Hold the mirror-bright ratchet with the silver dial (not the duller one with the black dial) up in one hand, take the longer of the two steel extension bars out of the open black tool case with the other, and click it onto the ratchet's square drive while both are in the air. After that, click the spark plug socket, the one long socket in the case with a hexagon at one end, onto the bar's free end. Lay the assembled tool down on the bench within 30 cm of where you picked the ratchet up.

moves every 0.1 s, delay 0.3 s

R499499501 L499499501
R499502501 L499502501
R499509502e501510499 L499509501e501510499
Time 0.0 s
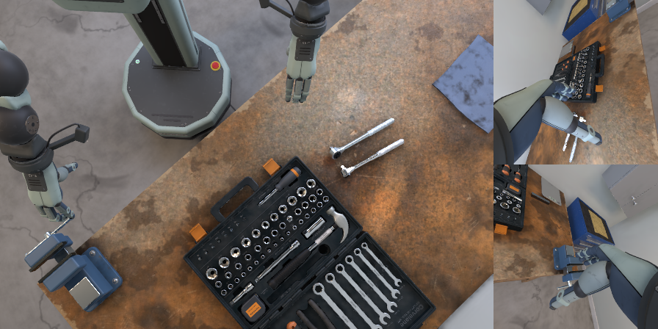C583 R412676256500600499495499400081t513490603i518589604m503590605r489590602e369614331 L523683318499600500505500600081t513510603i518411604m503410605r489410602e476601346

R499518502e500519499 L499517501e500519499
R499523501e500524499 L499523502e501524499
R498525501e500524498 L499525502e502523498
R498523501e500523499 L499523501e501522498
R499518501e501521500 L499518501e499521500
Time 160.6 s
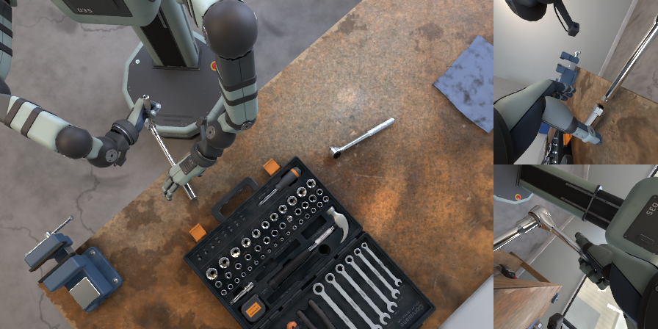C583 R448723307586548517474512596000t554581566i519536549m504536544r490535540e362682308 L457735265487592462583531547081t513511603i518411604m503411606r489410602e492639322

hold
hold
hold
hold
hold
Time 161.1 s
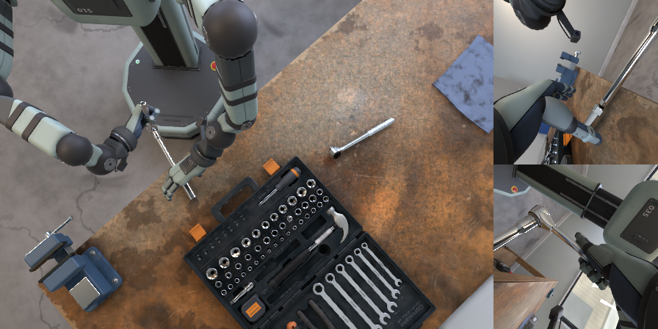C583 R448723305588544518474511596000t554581566i519536549m504536544r490535540e362682308 L457735265487592462583531547081t513511603i518411604m503411606r489410602e492639322

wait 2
L498499501502500498500t500497501i500505501m500503499r500504500
L498498500505500496500t500494501i500509501m500506499r500507500
L497497498509500492500t500491501i500511501m500509500r500510500
L497498497512499489500t500489500i500511500m500510500r500510500
L497498497514499488500t500489500i500510500m500511500r500511500
L498498497514499487500t500489500i500511500m500511500r500511500
L498499497514499487500t500489500i500510500m500511500r500511500
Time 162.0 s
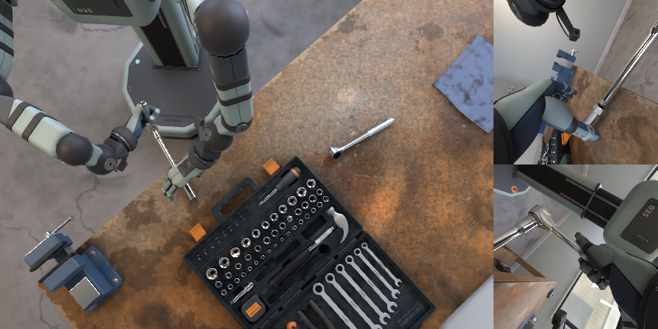C583 R449723305588544518475511596000t554581566i519536549m504536544r490535540e362682308 L457735265493595469584522549074t513505604i518420605m503417605r489417602e487636322

L498500497515499487500t500494500i500505500m500505500r500505500
L498502497515499487500t500496500i500503500m500505500r500505500
L498503497515499487500t500497500m500504500
L497504497514499488500t500499500i500502500m500501500
L497504497513499489500t500494499i500504499m500501499
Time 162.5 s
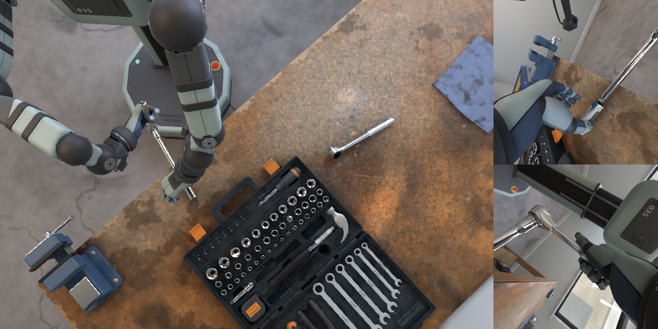C583 R448723305588544518474511596000t554581566i519536549m504536544r490535540e362682308 L458735263518598498585485551042t513489604i518435605m503432605r489433602e468633321

L499503499510500491500t500498500i500500499m500501500
L499501500506500494500t500496500i500502500m500502500
L499499501503500497500t500501501i500498501
Lt500501500
hold
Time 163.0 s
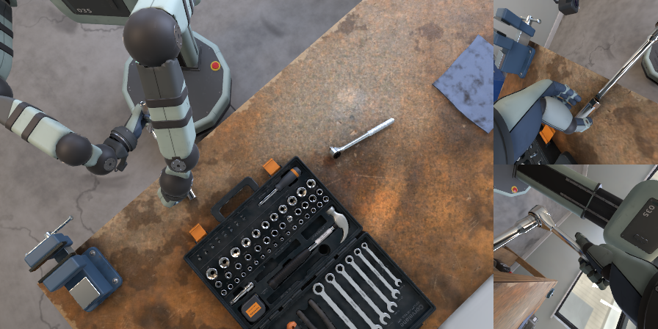C583 R448723305588544518475511596000t554581566i519536549m504536544r490535540e362682308 L458737262537591520578458546035t513484604i518438605m503436605r489436602e460638317

hold
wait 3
R499498502500500500500 L500501502498500503500t500499500i500501499r500501500
R498498502500500499500 L501503502497499506500
L503504501495499508500
R498497501500499499500 L503505501494499509500
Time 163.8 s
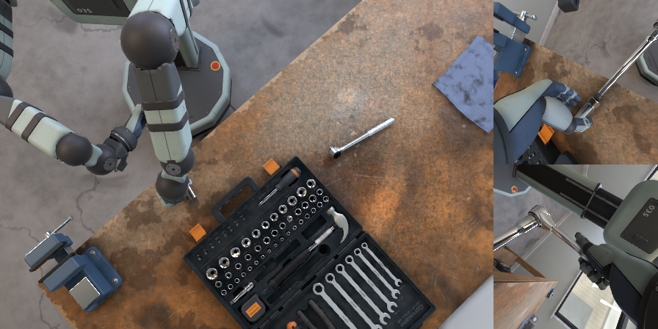C583 R448723305588544518475511596000t554581566i519536549m504536544r490535540e362683308 L458737262538590521578456545036t513485604i518437606m503437605r489436602e461639317

L503506502494499510500
L503506502494499510500
R498498502500500500500 L503505502495500508500
R498498502500500499500 L502503501496500506500
hold
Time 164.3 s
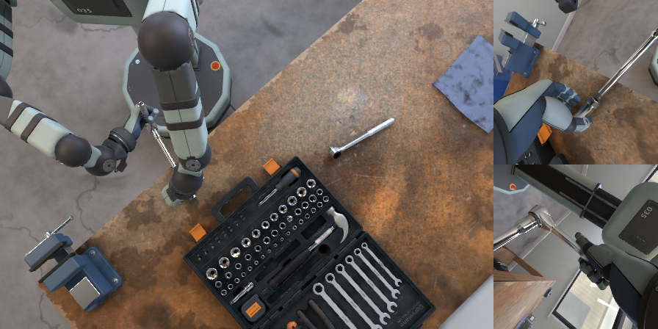C583 R448722305589542520474510596000t554581566i519536549m504536544r490535540e362682308 L459741262523596513583474550035t513484604i518438605m503437605r489437602e470639316

L499499501499499501500
hold
hold
hold
hold
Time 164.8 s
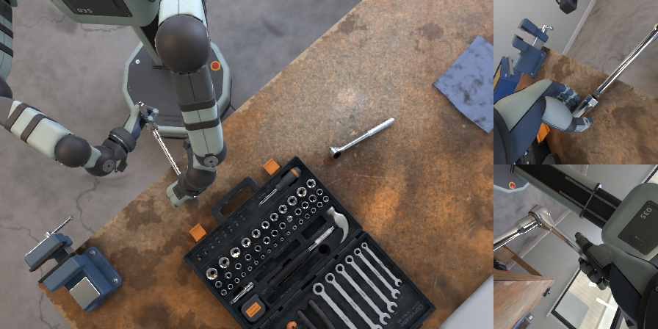C583 R448722305589540520474510596000t554581566i519536549m504536544r490535540e362683308 L459742262515598509584483551035t513484604i518438605m503437605r489437602e473640316

hold
L500499502t500497500i500502500m500503500r500503500
Lt500496500i500504500m500505500r500505500
L500499502t500496500r500505500
L499499502500501500500t500496500i500503500m500504500r500505500
Lt500496500i500503500m500504500r500505500
Lt500496500m500504500r500505500
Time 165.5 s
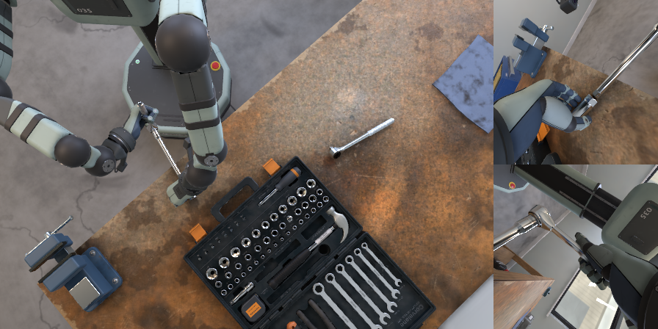C583 R448722305589540520474510596000t554581566i519536549m504536544r490535540e362683308 L459742262515598509584483552029t513482604i518440605m503440605r489440602e474640316

Lt500496500i500503500m500504500r500505500
Lt500496500i500503500m500505500r500505500
Lt499496500m500502500r500505500
Lt499501500i500503501m500499500r500505500
Li500503501r500500499
